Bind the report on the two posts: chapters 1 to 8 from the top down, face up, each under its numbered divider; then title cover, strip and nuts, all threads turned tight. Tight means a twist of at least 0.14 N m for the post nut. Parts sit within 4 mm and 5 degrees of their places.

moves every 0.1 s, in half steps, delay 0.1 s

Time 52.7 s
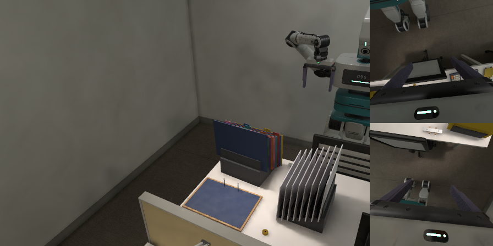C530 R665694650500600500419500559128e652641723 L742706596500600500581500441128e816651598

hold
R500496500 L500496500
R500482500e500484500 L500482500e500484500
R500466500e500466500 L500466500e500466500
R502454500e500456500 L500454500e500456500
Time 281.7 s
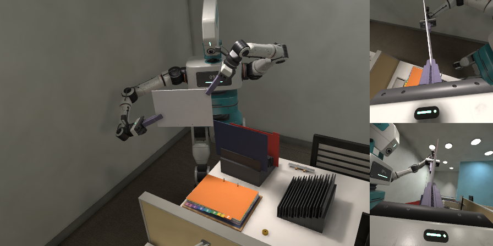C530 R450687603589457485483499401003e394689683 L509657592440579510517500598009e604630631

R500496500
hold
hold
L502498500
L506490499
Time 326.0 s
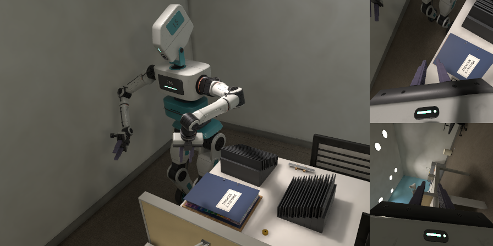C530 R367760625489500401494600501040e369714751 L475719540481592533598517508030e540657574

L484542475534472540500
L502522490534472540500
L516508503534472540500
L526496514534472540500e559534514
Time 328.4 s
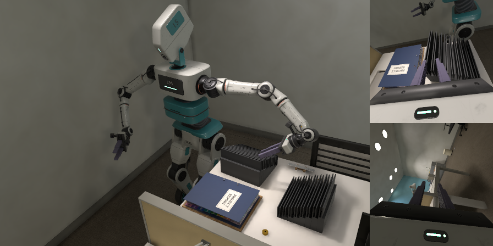C530 R367760625489500401494600501040e369714751 L574742572428561533549510587030e585668605

L621556526493512446500
L621556526493510446500
L621556526493510446500
L621554526492510448500
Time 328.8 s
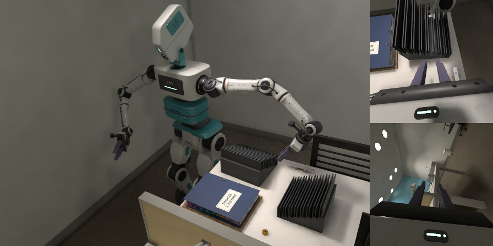C530 R367760625489500401494600501040e369714751 L600754578461585534557494582030e586663608

L619556526494508448500
L611562529494506450500
L597562528495506457500
L560544518496502473500
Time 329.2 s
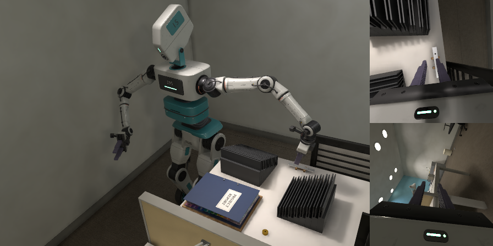C530 R367760625489500401494600501040e369714751 L626767584496595531556476579030e587660609

L519522507
L502508502
hold
hold
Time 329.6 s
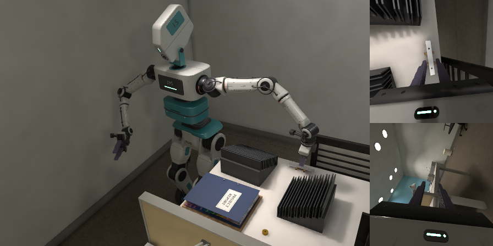C530 R367760625489500401494600501040e369714751 L631771586504595530554472579030e586662609

L499512504489502504500
L500522510476502508500
L502524512472502510500e525490557
L500524510474500508500e528502563
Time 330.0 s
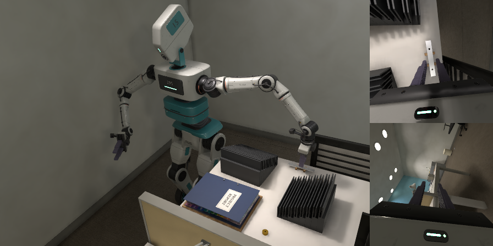C530 R367760625489500401494600501040e369714751 L631774587501598519556484581030e588660613

L499530508485500506500e521518546
L499532506e511526522
L500524502e507524509
L500514502500500498469e505514507
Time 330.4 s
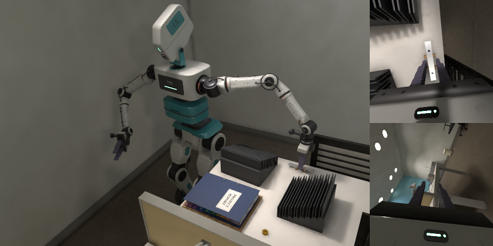C530 R367760625489500401494600501040e369714751 L631781589497599510557493582030e593663622

L500506502e505508509
L500504500500500500500
hold
hold
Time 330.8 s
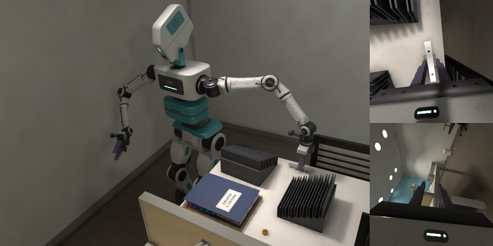C530 R367760625489500401494600501040e369713751 L631782589498599510557493582030e594666624

hold
hold
hold
hold
L500494500
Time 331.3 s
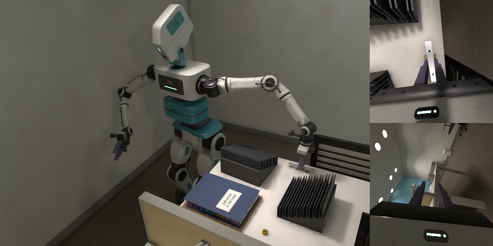C530 R367760625489500401494600501040e369714751 L631782589498599510557493582019e594666624

L500484500e504494515
L500464502
L500448502
L500462500
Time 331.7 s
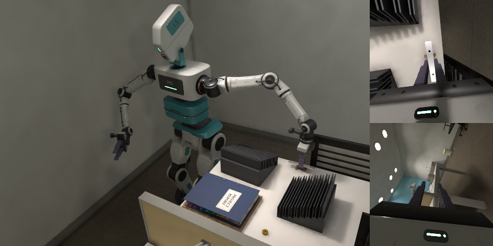C530 R367760625489500401494600501040e369714751 L630777589498599510557493582019e594664626

hold
hold
L500500500
L494496497
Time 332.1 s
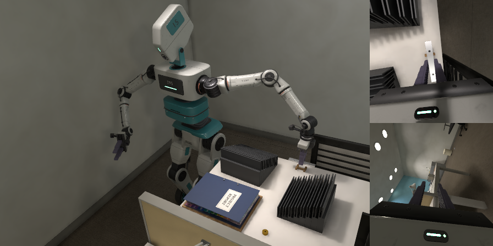C530 R367760625489500401494600501040e369714751 L631774589497599510557493582019e594660628

L472482473499498506500
L446466444500494512500
L430462432500494514500
L427468427500494514500
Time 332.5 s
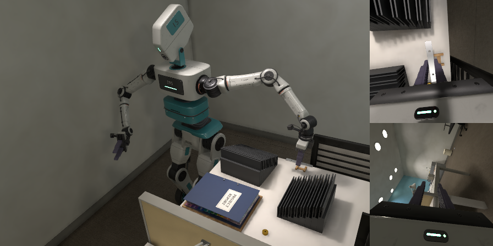C530 R367760625489500401494600501040e369714751 L622769581492599510555496584019e593659626

L427472427500492514500
L427474427498492514500
L425476427497494516500
L425476427497494516500
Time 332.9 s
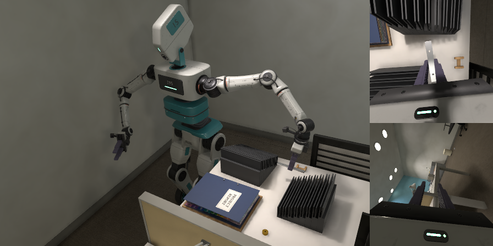C530 R367760625489500401494600501040e369714751 L606762565481598508550502586019e591658619

L425476425498494514500
L427476425500492514500
L425478427500492514500
L425480429498494514500
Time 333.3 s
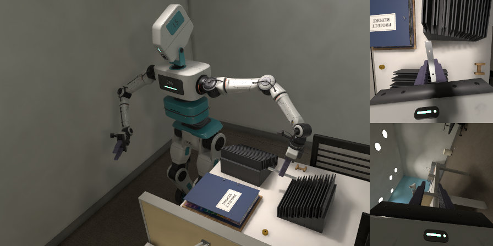C530 R367760625489500401494600501040e369714751 L590757548470595507545508589019e587662610

L422480430498494512500
L420480432498494512500
L417484436498496510500
L414488441499498506500
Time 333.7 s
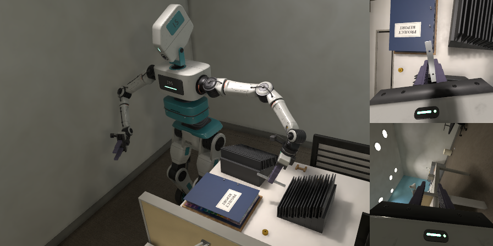C530 R367760625489500401494600501040e369714751 L572753533461592505540512591019e582667601

L409496450
L407502460500500498500
L406512480502504490500
L409522501503508484500
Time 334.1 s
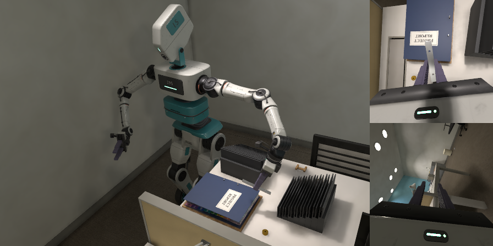C530 R367760625489500401494600501040e369714751 L552752523462592505540512591019e577672594

L419534525504512478500
L430542545505514472500
L437540561503516470500
L442534569503516470500
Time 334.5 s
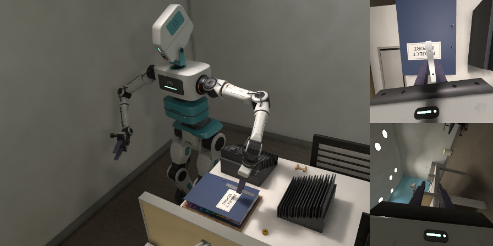C530 R367760625489500401494600501040e369714751 L535760530481598511550501586019e574674591

L454518580502512478500
L469504586498508486500
L490506585495504495500
L502516575493502503500e538474541
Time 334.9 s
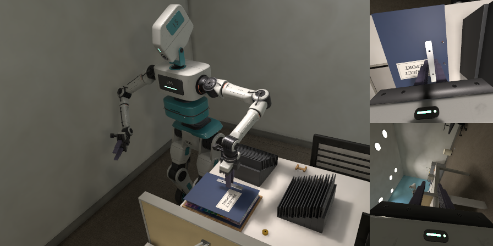C530 R367760625489500401494600501040e369714751 L526764548497599510557494582019e576673593

L505516545
L502512514
L500510502
hold
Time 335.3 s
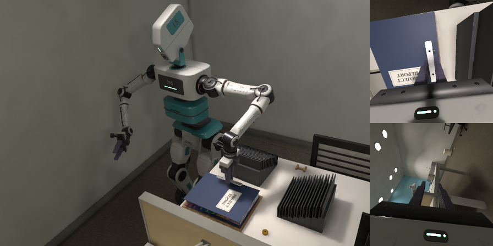C530 R367760625489500401494600501040e369714751 L527767556495600508557496582019e580669598

hold
L502500498
hold
L500500500
hold
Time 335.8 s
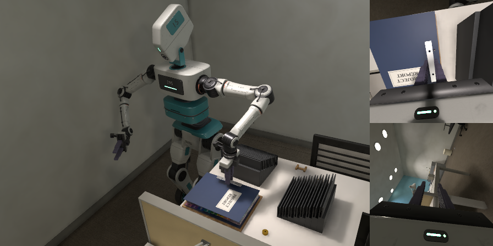C530 R367760625489500401494600501040e369714751 L527767556495600508557496582019e580670598

hold
L507502507
L512504514
L512504514
L508504512
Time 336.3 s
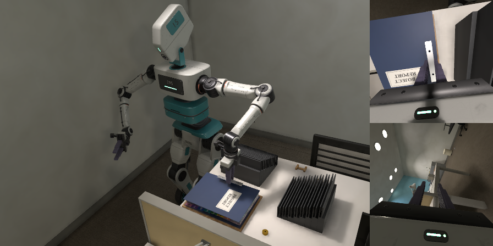C530 R367760625489500401494600501040e369714751 L529768558495600508557496582019e581669599

L505504507
hold
L502504500
hold
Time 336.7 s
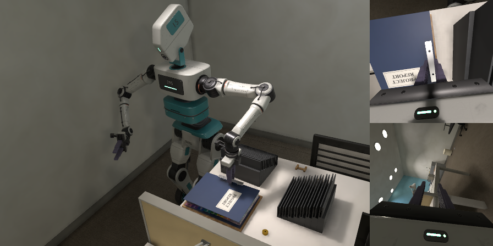C530 R367760625489500401494600501040e369714751 L529768559495600508557496582019e582668600

L500504500
L498504500
L500506500
L500506500
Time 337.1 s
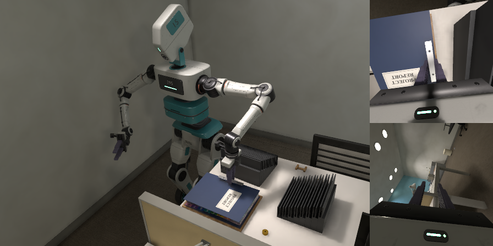C530 R367760625489500401494600501040e369714751 L529769559495600508557496582019e581668600

hold
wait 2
L500502500
L500504500
hold
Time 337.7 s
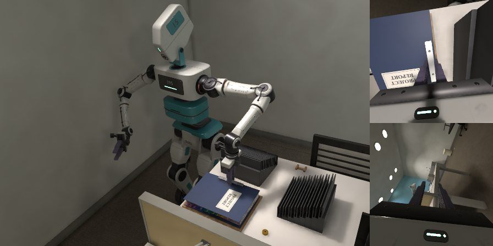C530 R367760625489500401494600501040e369714751 L529770559495600508557496582019e581668599

L502504500
L500504500
L500504500
L500504500
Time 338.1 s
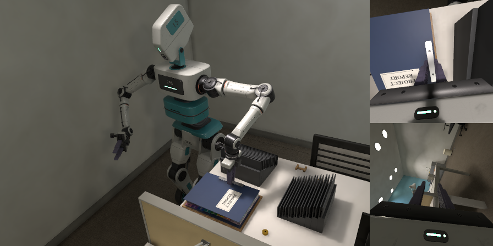C530 R367760625489500401494600501040e369714751 L530771559495600508557496582019e581669599

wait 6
L502502498
hold
L502504500
L500504502
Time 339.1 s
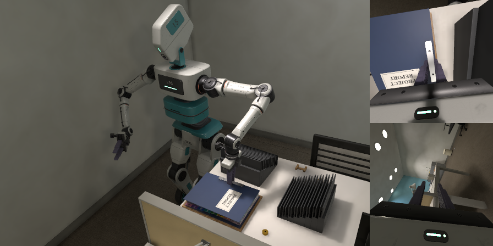C530 R367760625489500401494600501040e369714751 L530771559495600508557496582019e581669599

hold
hold
L500502502500500500523
L500500502
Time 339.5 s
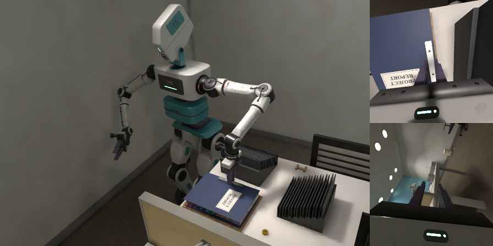C530 R367760625489500401494600501040e369714751 L530771559495600507557497582019e581668599

hold
hold
hold
hold
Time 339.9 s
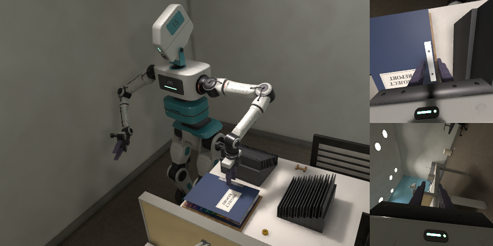C530 R367760625489500401494600501040e369714751 L530771559495600507557497582042e581668600

hold
hold
L497456491500496500500
L492420476498488500500
L483442442494470497500
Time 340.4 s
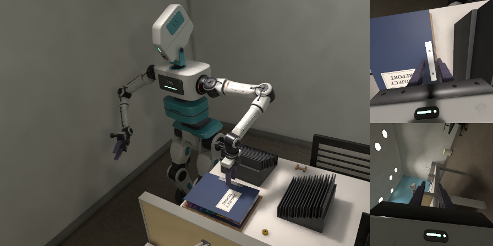C530 R367760625489500401494600501040e369714751 L529768558495600507556497583042e582668600

L473484408490454496500
L469508392490446498500
L471514392488444498500
L480512401486444500500
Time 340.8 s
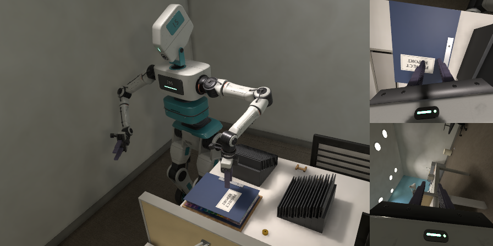C530 R367760625489500401494600501040e369714751 L524761541496600500528501596042e576672594

L489510409485446504500
L500508417485446506500
L508506426483446507500
L517502436480446511500
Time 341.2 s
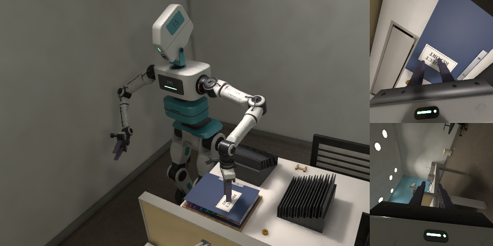C530 R367760625489500401494600501040e369714751 L521763521496599489487510599042e568678586

L526500443480448513500
L533500451481448515500
L533500457481448515500
L539502462483448515500
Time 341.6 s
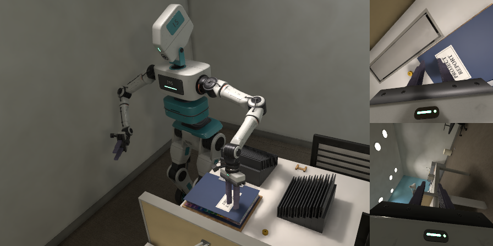C530 R367760625489500401494600501040e369714751 L526763508495596474448520583042e569678587

L542502466483450515500
L545504471485448516500
L547504473487448516500
L552506478487448518500
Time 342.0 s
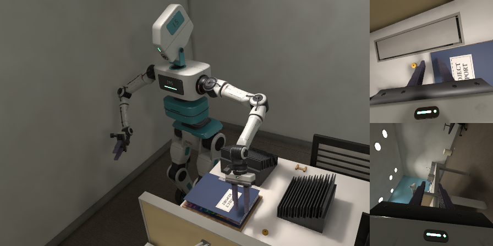C530 R367760625489500401494600501040e369714751 L535764500497592461418520553042e572677589

L554508483487448518500
L555510485489448518500
L554516481489448516500
L555530473489450516500
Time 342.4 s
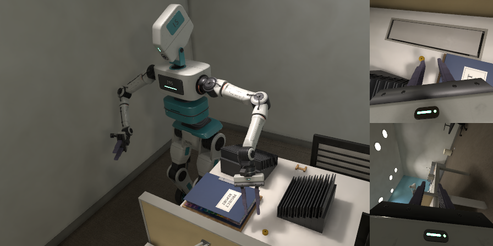C530 R367760625489500401494600501040e369714751 L547766496502588452402510515042e574675591

L550540468489456514500
L532532477494474509500
L510516487
hold
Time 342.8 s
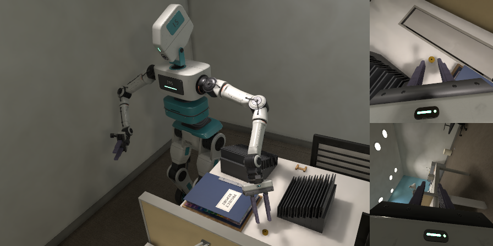C530 R367760625489500401494600501040e369714751 L557773490508585448401500484042e571679589

hold
hold
hold
L500518490
L499536482498498500500
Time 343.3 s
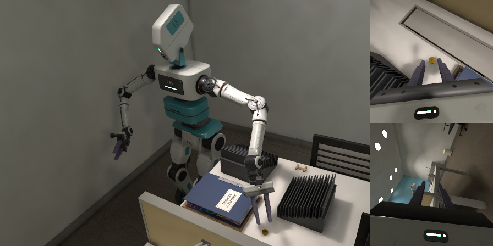C530 R367760625489500401494600501040e369714751 L557773490508585448401500484042e571680588

L499542480
L503532480
L502520486
L501510492500500500460
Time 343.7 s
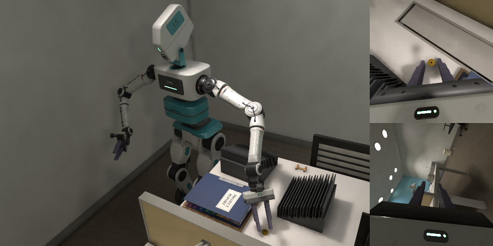C530 R367760625489500401494600501040e369714751 L557781486509585447401500483042e565686585

L501506496500500500460e491500492
L500504498500500500460
hold
L502500500500500498464
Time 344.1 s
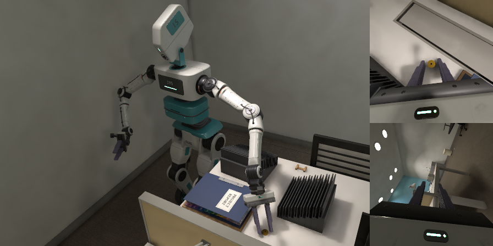C530 R367760625489500401494600501040e369714751 L557783484508585447401500483036e563687584

L500500500
hold
hold
hold
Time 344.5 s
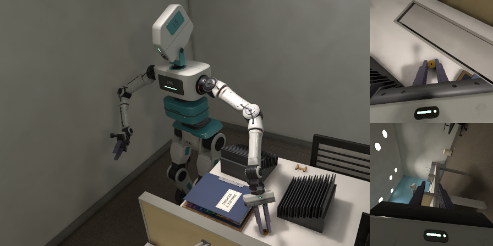C530 R367760625489500401494600501040e369714751 L558783484509585447401501483024e563687583

L500494500
L500484500
L500464500
L500448500
L502462500
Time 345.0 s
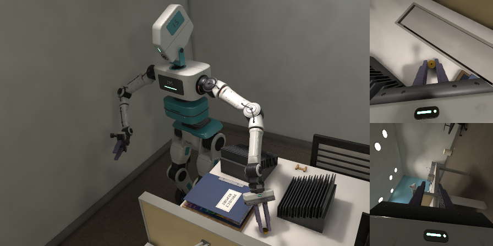C530 R367760625489500401494600501040e369714751 L557779484509585447401501483024e565685584

hold
L500500500
hold
L497496504
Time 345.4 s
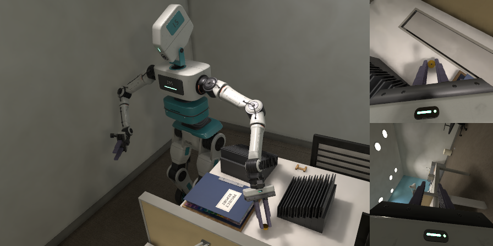C530 R367760625489500401494600501040e369714751 L558774484509585448401500483024e566683585

L486482522502492500500
L472466546506482501500
L461464564506476501500
L455474576506472499500
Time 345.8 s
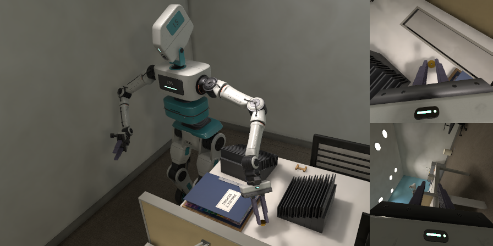C530 R367760625489500401494600501040e369714751 L555770489512586450403501477024e569680587

L452480583506470499500
L451484587506470499500
L452488591504470499500
L456492594505470497500
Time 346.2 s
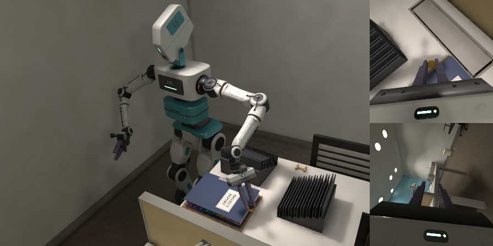C530 R367760625489500401494600501040e369714751 L544765507523587456410502457024e573676590

L462494595503470496500
L464496597500472498500
L468492598498472500500
L471488599498472500500
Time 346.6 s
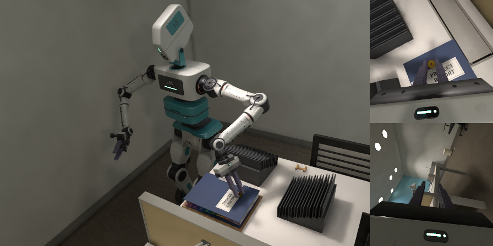C530 R367760625489500401494600501040e369714751 L536763528533587463421504438024e573676590

L473486601498474500500
L475488601498474500500
L480506594498476500500
L483526578498478500500
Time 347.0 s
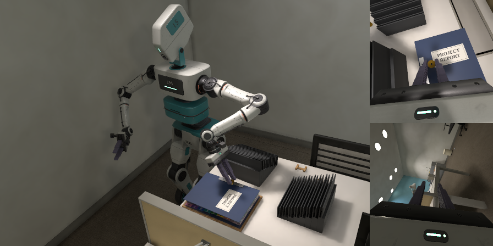C530 R367760625489500401494600501040e369714751 L530759549540585467435501424024e572677589

L490528547
L497518518500496500500
L499510504
hold
